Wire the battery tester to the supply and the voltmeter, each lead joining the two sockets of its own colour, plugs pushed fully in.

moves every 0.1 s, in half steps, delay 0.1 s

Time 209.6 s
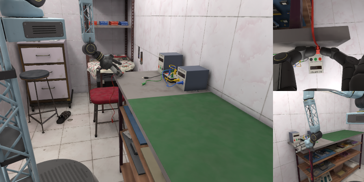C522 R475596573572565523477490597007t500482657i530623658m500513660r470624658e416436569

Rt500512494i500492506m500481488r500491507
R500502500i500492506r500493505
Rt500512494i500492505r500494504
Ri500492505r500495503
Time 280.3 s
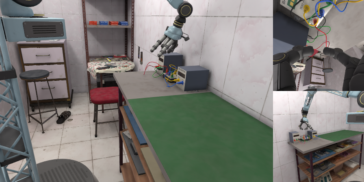C522 R550553557473594521433498426022t500476658i530625657m500522660r470625657e476422525

R466466492
R473478492
R485490496
hold
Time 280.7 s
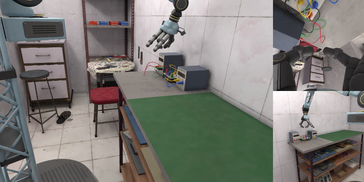C522 R544546555473594521433498426022t500476658i530625657m500522660r470625657e470413525

hold
hold
hold
hold
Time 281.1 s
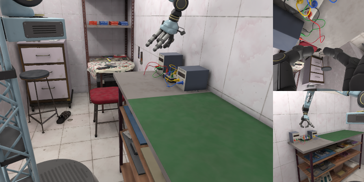C522 R544546555473594521433497426022t500476658i530625657m500522660r470625657e470413525

hold
hold
hold
hold
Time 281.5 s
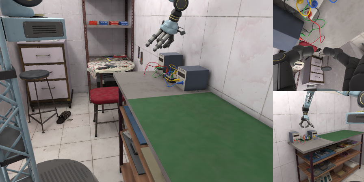C522 R544546555473594521433497425022t500476658i530625657m500522660r470625657e470413525

hold
hold
hold
hold
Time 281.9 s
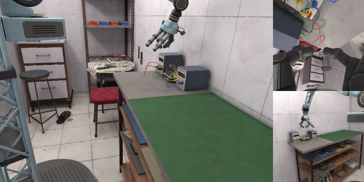C522 R544546555473594521433497425022t500476658i530625657m500522660r470625657e470413525

done
